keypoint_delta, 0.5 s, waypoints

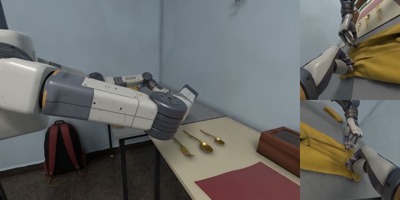R 134 331 802, -3 94 33, -8 -33 94, 0, tips 13 42 125, 22 49 125, 3 52 126, -13 47 122, -28 49 109. L 98 332 903, 30 94 -13, -70 31 64, 0, tips 13 -39 125, 21 -50 126, 4 -50 126, -12 -47 122, -27 -49 110. Camera 1142, 0 31 95, 100 0 0

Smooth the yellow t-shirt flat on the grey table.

R500511499498496510498494510t506533484i496483492m501489494r500500500l500501500 L500509499504499494503498494t505468485i498519491m502509495r500499500l500500500
